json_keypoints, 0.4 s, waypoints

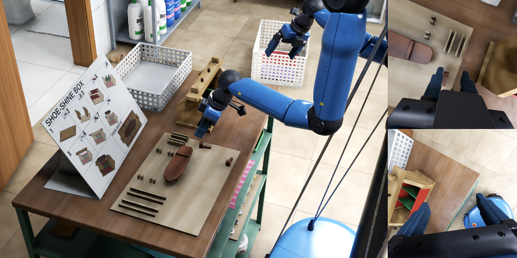R 398 -186 201, 42 4 -91, -56 -78 -29, 94. L 476 220 77, 39 13 -91, 38 -92 3, 38. Base. Camera -273 1386 1152, 44 -66 -61, -83 -56 1
{"right": {"points": [347.5, -190.8, 309.8, 429.7, -141.5, 217.8, 365.9, -229.9, 184.2]}, "left": {"points": [429.5, 205.2, 187.1, 486.8, 193.3, 78.3, 464.7, 247.2, 76.4]}, "base": [0.0, 0.0, 0.000]}

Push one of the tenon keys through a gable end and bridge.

{"right": {"points": [347.4, -190.8, 309.8, 429.5, -141.6, 217.8, 365.8, -229.9, 184.2]}, "left": {"points": [433.2, 214.7, 177.6, 490.2, 204.6, 68.5, 470.4, 259.4, 68.7]}, "base": [0.1, 0.0, 0.000]}
